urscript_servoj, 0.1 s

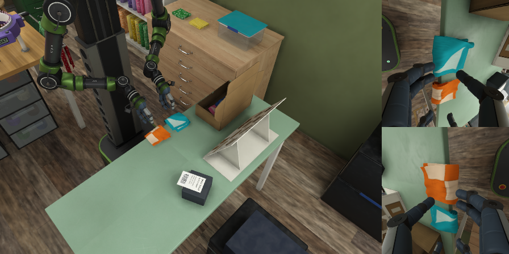R joints -56 -31 111 -73 -52 -89, 346 -64 71, 50 7 -86, -86 -1 -50, 38, tips 0 -28 146, 12 27 147, -12 27 147. L joints -52 -34 113 -74 -47 -88, 346 86 73, 50 -8 -86, 86 0 51, 38, tips 0 28 146, 12 -27 147, -12 -27 147. Torso joints 723. Base. Camera 1197 -605 1204, -45 46 -77, 70 72 2
servoj([-0.9846, -0.5460, 1.9410, -1.2705, -0.9015, -1.5537]) # right
rq_move(178) # right
set_thumb([0.000, -0.028, 0.146]) # right
set_index([0.012, 0.027, 0.147]) # right
set_middle([-0.012, 0.027, 0.147]) # right
servoj([-0.9055, -0.5936, 1.9665, -1.2896, -0.8240, -1.5413]) # left
rq_move(178) # left
set_thumb([0.000, 0.028, 0.146]) # left
set_index([0.012, -0.027, 0.147]) # left
set_middle([-0.012, -0.027, 0.147]) # left
set_torso([0.723])
set_base([0.000, 0.000, 0.0000])

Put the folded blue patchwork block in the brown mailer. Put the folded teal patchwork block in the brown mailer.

servoj([-1.2488, -0.5594, 1.8110, -1.5238, -1.1499, -1.2368]) # right
rq_move(165) # right
set_thumb([0.000, -0.032, 0.146]) # right
set_index([0.012, 0.030, 0.147]) # right
set_middle([-0.012, 0.030, 0.147]) # right
servoj([-1.1926, -0.6093, 1.8365, -1.5575, -1.1020, -1.2035]) # left
rq_move(165) # left
set_thumb([0.000, 0.032, 0.146]) # left
set_index([0.012, -0.030, 0.147]) # left
set_middle([-0.012, -0.030, 0.147]) # left
set_base([0.000, 0.000, -0.0001])
